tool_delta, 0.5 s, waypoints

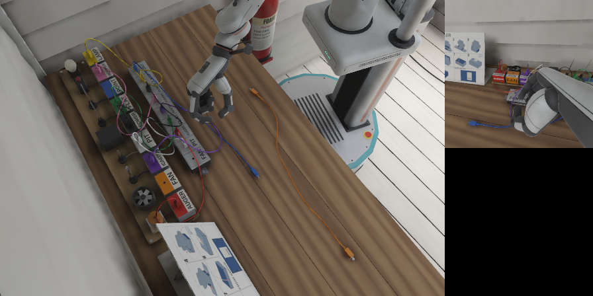R -25 998 616, 24 81 -53, -90 -2 -43, 8, tips 25 46 155, 25 88 156, 9 62 105, -14 57 94, -30 55 85. Base. Camera 1119, 0 89 46, 100 0 0

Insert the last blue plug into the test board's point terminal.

R563462585508498489499t500500500i500500500m500500500r500500499l500500500 B500500500
